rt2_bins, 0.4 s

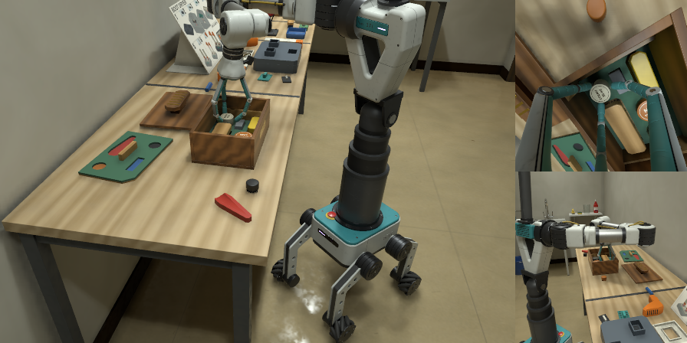R 446 -229 50, 3 -13 -99, 27 96 -12, 44, tips 0 -28 199, 25 14 199, -24 14 199. Base. Camera 1061 795 633, -49 -68 -55, -82 58 2

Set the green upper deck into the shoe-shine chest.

0 128 128 133 128 128 128 188 128 129 128 128 128 128 128 128 128 128 128 128
